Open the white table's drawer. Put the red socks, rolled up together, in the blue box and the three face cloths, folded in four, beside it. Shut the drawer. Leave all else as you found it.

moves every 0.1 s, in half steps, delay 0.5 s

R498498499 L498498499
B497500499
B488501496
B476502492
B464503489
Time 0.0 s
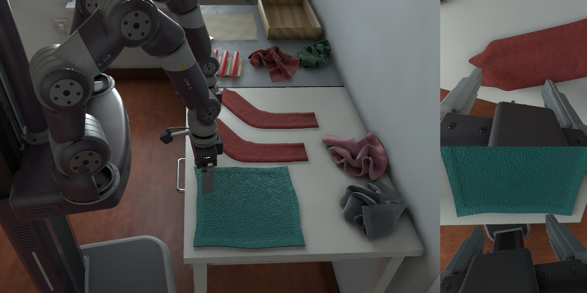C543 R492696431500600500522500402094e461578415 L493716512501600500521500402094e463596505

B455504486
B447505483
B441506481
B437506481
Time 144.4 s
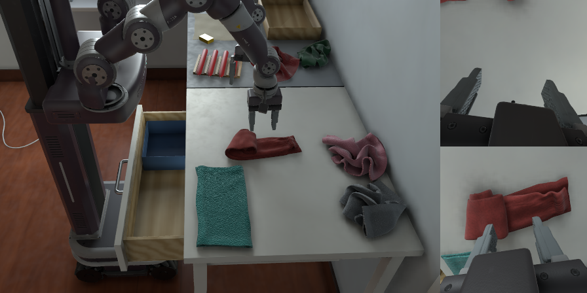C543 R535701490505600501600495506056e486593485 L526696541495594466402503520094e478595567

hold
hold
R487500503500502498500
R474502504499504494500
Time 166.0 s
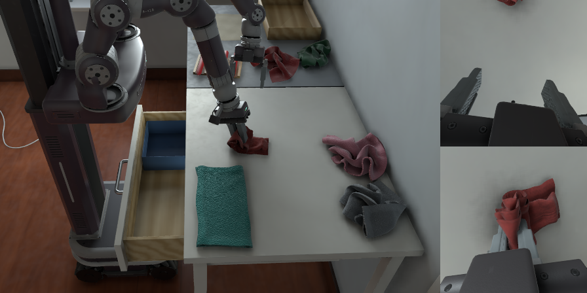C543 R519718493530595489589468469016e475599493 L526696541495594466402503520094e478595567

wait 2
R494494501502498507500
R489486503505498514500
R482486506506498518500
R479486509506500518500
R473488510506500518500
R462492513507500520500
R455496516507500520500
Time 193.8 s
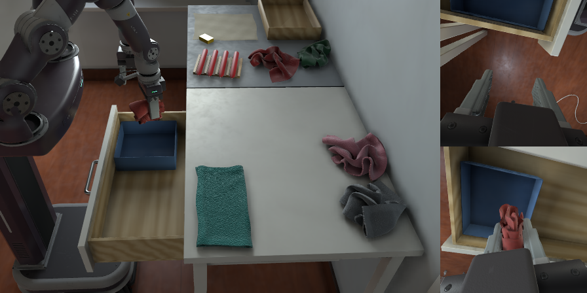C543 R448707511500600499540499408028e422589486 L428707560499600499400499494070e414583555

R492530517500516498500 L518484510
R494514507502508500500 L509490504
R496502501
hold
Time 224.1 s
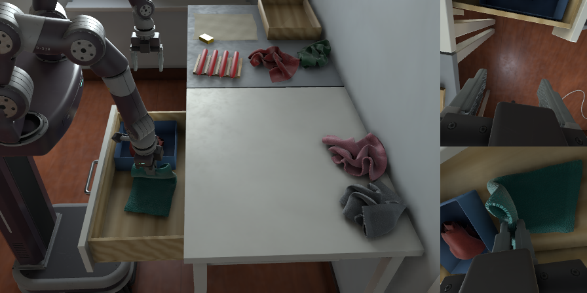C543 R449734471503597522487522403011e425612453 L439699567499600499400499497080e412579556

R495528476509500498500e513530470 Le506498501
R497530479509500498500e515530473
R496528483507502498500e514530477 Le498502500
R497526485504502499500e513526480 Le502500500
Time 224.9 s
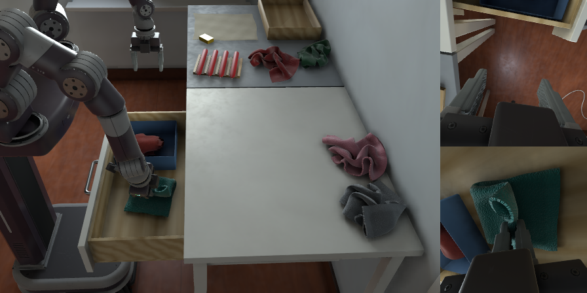C543 R447745460505591540488541409011e426625438 L439699567499600499400499497080e412578556

hold
R499498496500500500510
R500494492498500500528
R499490487496500499500
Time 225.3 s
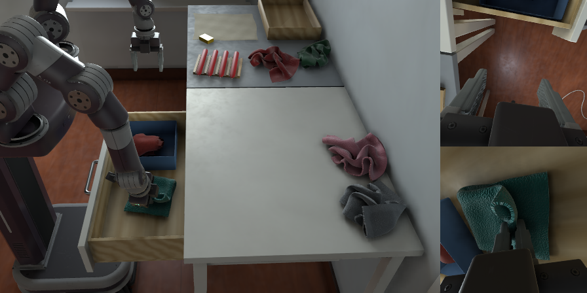C543 R447750458505591542487542410011e429630435 L439699567499600499400499497080e412578556

R496488483494500501516
R494486482494500501500
R497484485492500500500
R496482489489500502500
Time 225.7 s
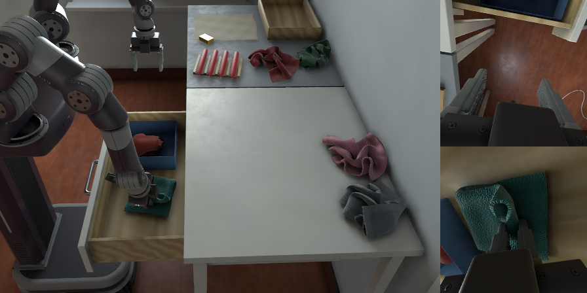C543 R447750457505591542487542410021e429630435 L439699567499600499400499497080e412578556

R498478493489500502503
R497476495489500502500
R497476497489500502500
R498476500489500502500
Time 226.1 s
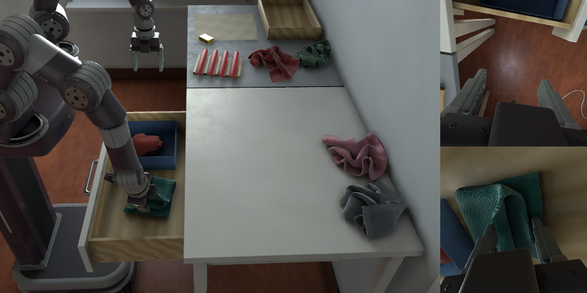C543 R447748454506592538487539409055e428627434 L439699567499600499400499497080e412578556

R498476500491500502500
R498478501491500502500
R498478501491500502500
R497478503493500502500
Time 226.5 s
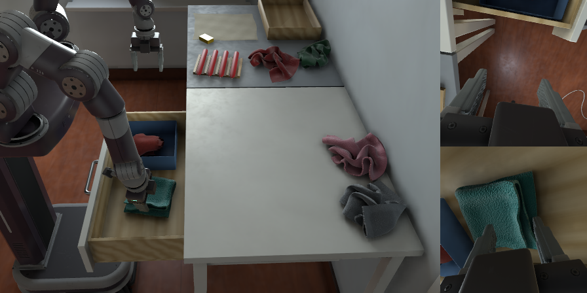C543 R446744452505595531487531406058e427621436 L439699567499600499400499497080e412578556

R498480501493500502500
R500484502493498502500
R500490502496500501500
R498494501
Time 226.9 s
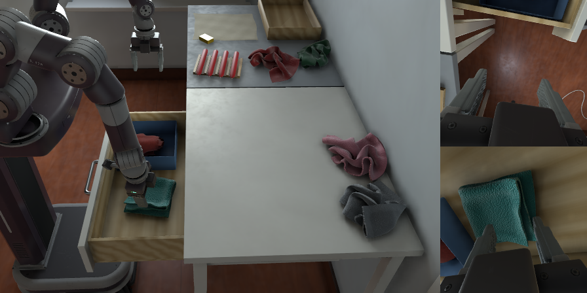C543 R446738452504597524487524404058e427615439 L439699567499600499400499497080e412578556

R498496500500500500500
R498498500
hold
hold
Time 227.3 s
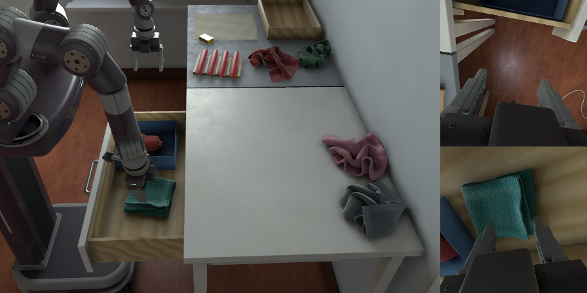C543 R446734452503598518487518403058e429610442 L439699567499600499400499497080e412578556

R500488498496496499500
R501476496494492501496
R501462494489488502500
R501450494485486503500
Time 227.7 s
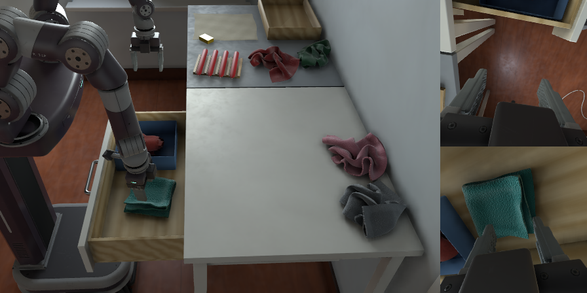C543 R446734452503598517486518402058e429609442 L439699567499600499400499497080e412578556

R503448495485486503497
R504452493485486501500
R501466494489488502500
R497486497
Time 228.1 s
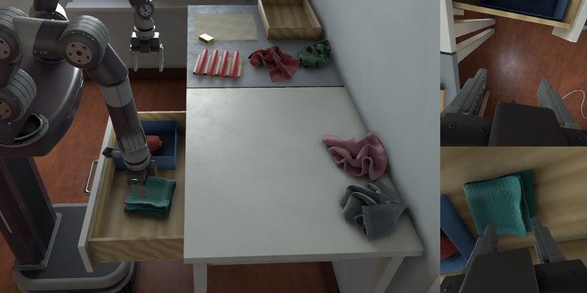C543 R447730452502599514490514401054e430606443 L439699567499600499400499497080e412578556

hold
R497500497498500500500
hold
hold
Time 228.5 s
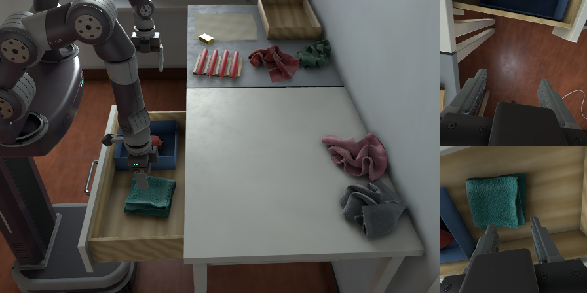C543 R448719451501600504501504400051e435594447 L439699567499600499400499497080e412578556

Re486504499
R499498498
R497490497498498501500
R501480496494496501500
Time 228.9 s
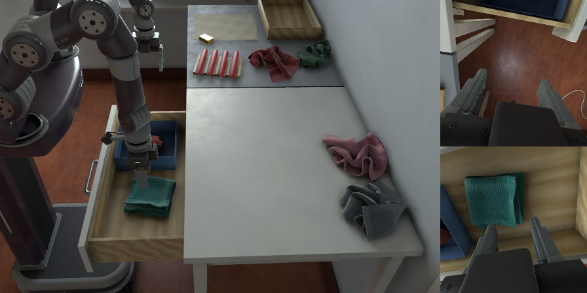C543 R448718450500600502502502400051e437592448 L439699567499600499400499497080e412578556

R501484496494496499500
hold
hold
R498498500
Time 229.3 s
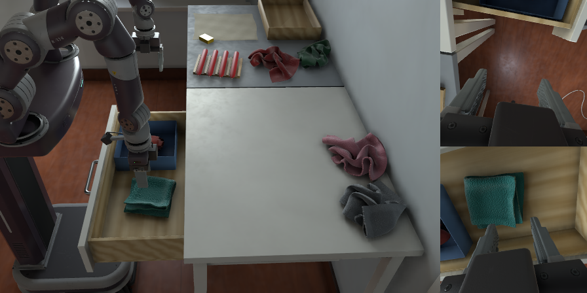C543 R448718450500600502503502400051e435592448 L439699567499600499400499497080e412578556

hold
hold
R500498500500498500500
R504492499500492500500 L505496495500500498500
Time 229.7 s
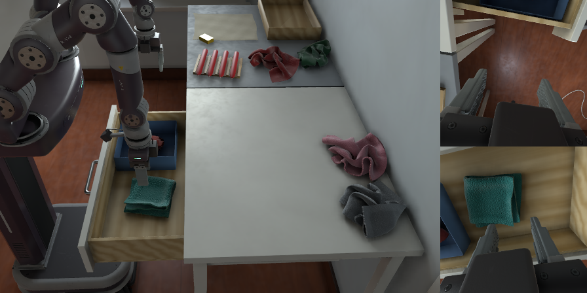C543 R449716450501600500505500400051e437589449 L439699567499600499400499497080e412578556

R511484496498486500497 L513492491501500496495
R517476496499480498500 L522488485501500494500
R524470495499476496500 L529486482501500494496
R528466496499470496500 L532484479499500494500
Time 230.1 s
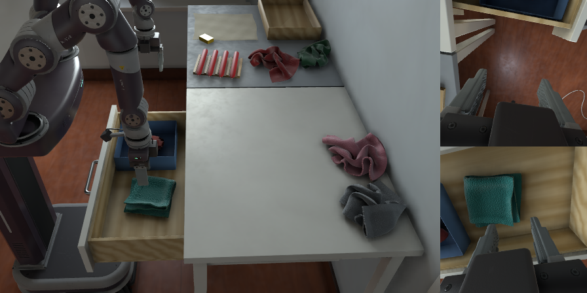C543 R449715450500600500505500400051e437589449 L439699567499600499400499497080e412578556

R528466496499468496500 L534484479500498492495
R530466497499468494500 L536484480500498490500
R530468497499468494500 L536486480500498492496
R532472497499468496497 L535488482500498492500
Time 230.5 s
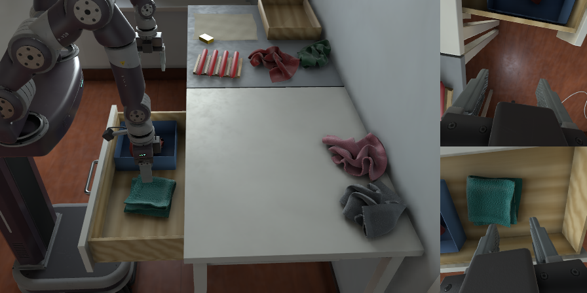C543 R452712450502600499517499402048e435587449 L443697565502600500400502497071e412578554

R532474497499468496500 L537490484500500492497
R532478497498466493500 L536490488500500492500
R529480499496466493500 L536492488500500492500
R529480499496468493500 L536492488500500492500
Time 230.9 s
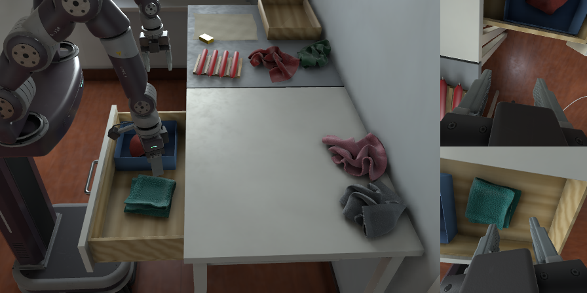C543 R459704449506600500543497410048e430581447 L452693560508600501400508496062e412577550

R531480499494470492500 L535492490500500492496
R532482497494470492500 L535494490500500492500
R531482499494468490500 L535494490502500492500
R531484499494468490500 L535494490502500492500
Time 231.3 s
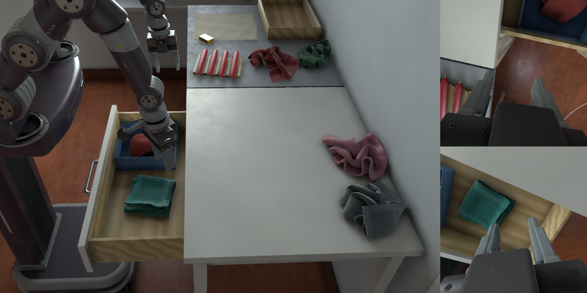C543 R466700449510600500562494422045e429580447 L459692557513599501401513496059e414577548

R531484499494470492500 L533494489500500492496
R531484499494470492500 L535494492500500492500
R531484499494468490500 L537494492500500492500
R531486499494468490500 L537496492500500492500
